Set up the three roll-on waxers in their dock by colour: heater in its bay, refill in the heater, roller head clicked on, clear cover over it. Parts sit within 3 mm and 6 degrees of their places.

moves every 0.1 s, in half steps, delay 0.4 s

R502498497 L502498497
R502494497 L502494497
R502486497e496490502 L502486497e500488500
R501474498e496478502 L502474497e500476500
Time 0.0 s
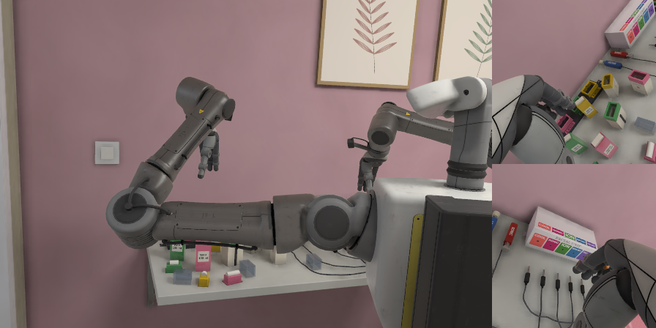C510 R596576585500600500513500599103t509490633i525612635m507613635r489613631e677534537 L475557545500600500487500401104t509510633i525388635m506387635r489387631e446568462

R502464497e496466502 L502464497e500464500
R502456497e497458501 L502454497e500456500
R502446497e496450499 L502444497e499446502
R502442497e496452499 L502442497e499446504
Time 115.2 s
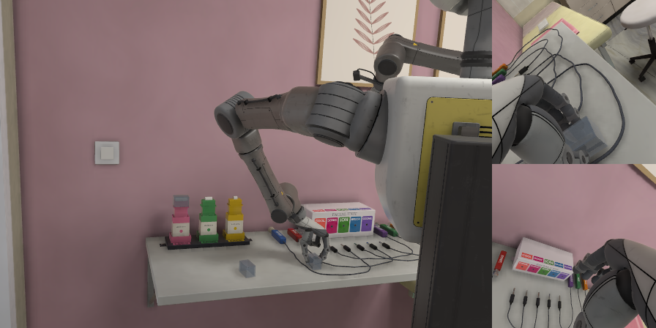C510 R596528585500600500513500599103t509490633i525612635m507613635r489613631e677485537 L560633587500600500404500472025t515470634i526429635m507429635r489456568e494517542

L446446541500460500500t504463484r500499497
L444450544500460500500t504463484
L443452546500460500500t504463484r500499498
L442452548499460502500t504463485
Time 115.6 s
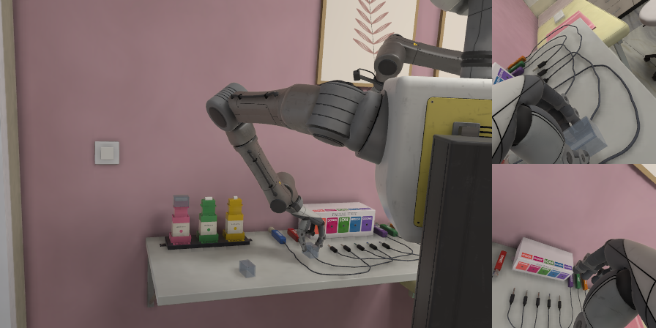C510 R596527585500600500513500599103t509490633i525612635m507613635r489613631e677485537 L556624590500600500409500458025t515470634i525429635m507429635r489456564e488511538

L440452547501460503500t503463485r500499499
L440454547502460501500t503463484
L440454544502460501500t503463484
L439454546502460501500t503463484
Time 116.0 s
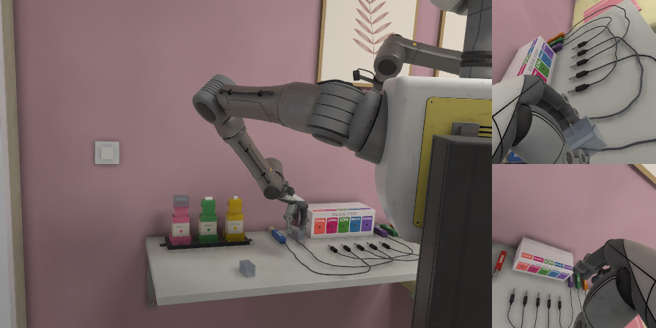C510 R596527585500600500513500599103t509490633i525612635m507613635r489613631e677485537 L544614600501600499425500434024t515470634i525429635m507429635r489455561e480507532

L443454546502462501500t503463484
L442454548500462500500t503463484
L442452548499460502500t503463484
L440452547501460503500t503463484e512480508
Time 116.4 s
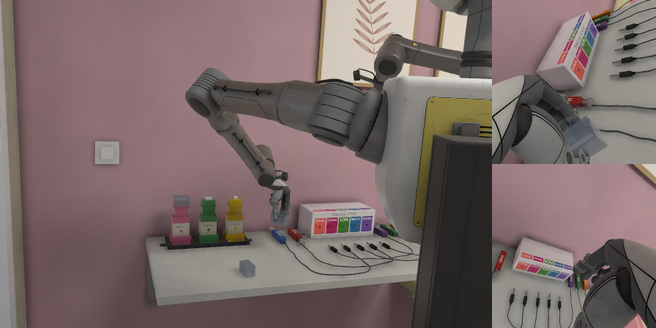C510 R596527585500600500513500599103t509490633i525612635m507613635r489613631e677485537 L530604610500600499447500415025t515470634i525429635m507429635r489454560e476503528

L441452545501460503500t503463484i498520493e516484513
L440452547502460501500t503463484e517486514
L442454548502460501500t503463484e523490520
L440460547501460503500t503463484
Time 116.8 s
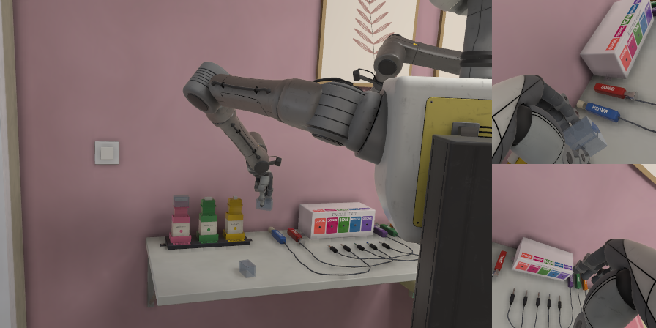C510 R596527585500600500513500599103t509490633i525612635m507613635r489613631e677485537 L517595620501600499473499404024t515470634i525429635m507429635r489454560e475500527

L444470544501464503500t503463484
L449486541501468503500t503463484
L468504527502476501500t503463484
L484514513502484501500t503463484
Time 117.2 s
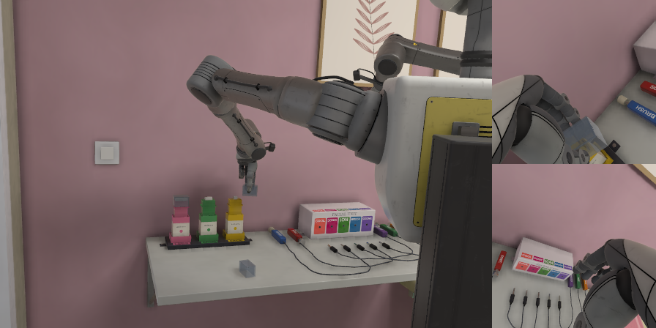C510 R596527585500600500513500599103t509490633i525612635m507613635r489613631e677485537 L504586630501600499502499400024t515470634i526429635m507429635r489454560e478496528

L496512502501492503500t502463484
Lt502463484
L503498495t502463484
Lt502463484
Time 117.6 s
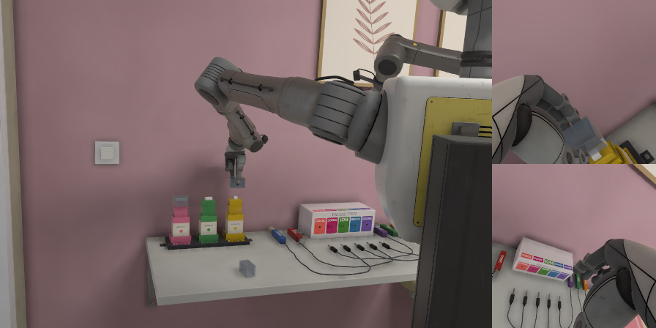C510 R596528585500600500513500599103t509490633i525612635m507613635r489613631e677485537 L493583639501600499525499403024t515470634i526429635m507429635r489454560e482497532

Lt502463484
Lt502463484
L502508494501500498500t502463484
L502524489504500498500t502463484
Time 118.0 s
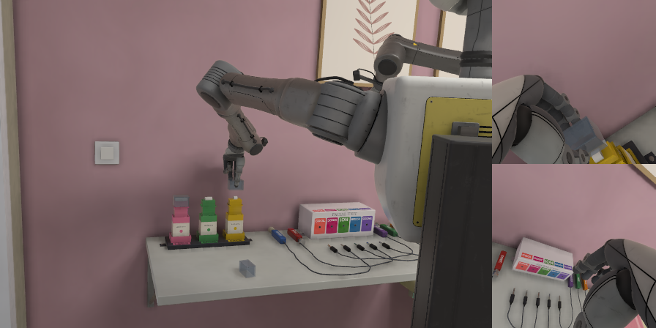C510 R596527585500600500513500599103t509490633i525612635m507613635r489613631e677485537 L493585640500600500529500404024t515470634i526429635m507429635r489454560e483498533

L502536487t502463484
L502534489t502463484
L502528494t502463484
L504522498501500498500t502463484e512518511
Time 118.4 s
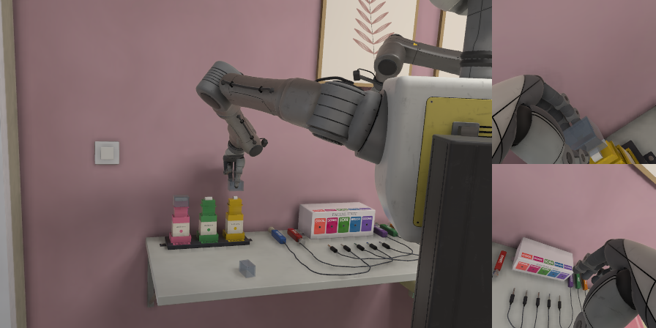C510 R596527585500600500513500599103t509490633i525612635m507613635r489613631e677485537 L493586640501600500528500404024t515470634i526429635m507429635r489454560e483499533

L502522497t502463484e514518514
L502522497t502463485
L502526494t502463485
L502528497t502463485
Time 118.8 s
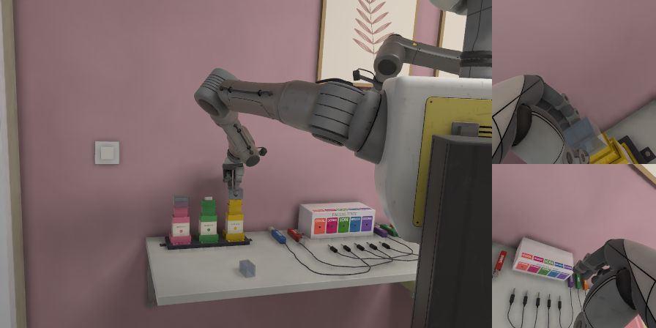C510 R596527585500600500513500599103t509490633i525612635m507613635r489613631e677485537 L493593639501600501528501404024t515470634i526429635m507429635r489454560e482503533

L502530497t502464485
L502534494t502463485m499518493
L501538496t504463484i497519493m499519492
Lt504463484
